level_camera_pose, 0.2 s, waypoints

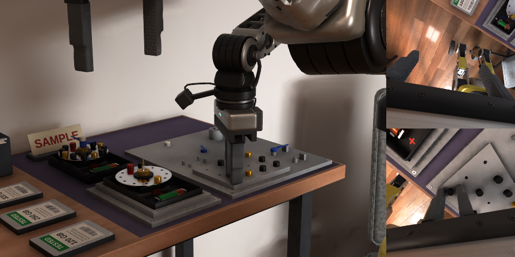R 68 386 1028, 0 100 0, -19 0 98, 22. L -85 124 733, 0 100 0, 57 0 82, 110. Base. Camera 1266, 0 28 96, 100 1 0
R517597507500600500481500598022 L479531433500600500557500582110 B500500500

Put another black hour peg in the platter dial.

R517596507500600500481500598009
